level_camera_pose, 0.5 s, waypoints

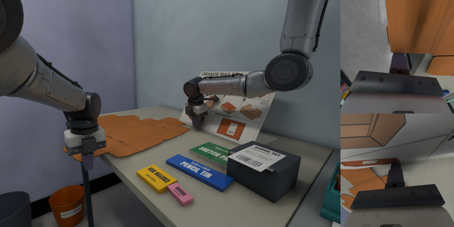R 125 225 774, 13 95 27, 51 18 -84, 0. L -237 260 458, -5 100 4, 79 1 61, 0. Base. Camera 260, 0 23 97, 100 -1 0
R531556443513595527551518416000 L441565365495600504579501561000 B500500500

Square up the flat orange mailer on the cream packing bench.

R537558445517595527550516415001 L439565368495600505579500561000
